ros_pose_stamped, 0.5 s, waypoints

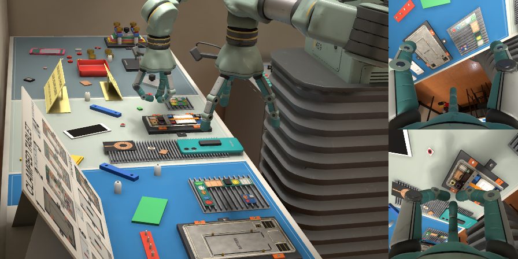R 485 -185 85, 0 0 -100, -100 -2 0, 13, tips 0 -15 133, 12 7 132, -12 7 132. L 409 262 221, 0 0 -100, 0 -100 0, 142, tips 0 82 147, 71 -41 147, -71 -41 147. Base. Camera 786 1410 696, -23 -89 -39, -97 22 6
right_pose: {position: {x: 0.4854, y: -0.1848, z: 0.0846}, orientation: {x: 0.715, y: -0.699, z: -0.001, w: 0.000}}
right_gripper: {position: 0.0128}
right_thumb: {thumb_x: 0.0000, thumb_y: -0.0151, thumb_z: 0.1325}
right_index: {index_x: 0.0122, index_y: 0.0068, index_z: 0.1322}
right_middle: {middle_x: -0.0123, middle_y: 0.0070, middle_z: 0.1322}
left_pose: {position: {x: 0.4092, y: 0.2621, z: 0.2210}, orientation: {x: -1.000, y: 0.000, z: 0.001, w: 0.000}}
left_gripper: {position: 0.1421}
left_thumb: {thumb_x: 0.0000, thumb_y: 0.0820, thumb_z: 0.1466}
left_index: {index_x: 0.0711, index_y: -0.0411, index_z: 0.1465}
left_middle: {middle_x: -0.0711, middle_y: -0.0411, middle_z: 0.1465}
base: {forward: 0.0000, left: 0.0000, turn_left: 0.000}

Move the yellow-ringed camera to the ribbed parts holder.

right_pose: {position: {x: 0.4854, y: -0.1852, z: 0.0185}, orientation: {x: 0.715, y: -0.699, z: -0.001, w: 0.000}}
right_gripper: {position: 0.0133}
right_thumb: {thumb_x: 0.0000, thumb_y: -0.0150, thumb_z: 0.1325}
right_index: {index_x: 0.0124, index_y: 0.0069, index_z: 0.1324}
right_middle: {middle_x: -0.0127, middle_y: 0.0068, middle_z: 0.1321}
left_pose: {position: {x: 0.4092, y: 0.2622, z: 0.2210}, orientation: {x: -1.000, y: 0.000, z: 0.001, w: 0.000}}
base: {forward: -0.0001, left: 0.0000, turn_left: 0.000}
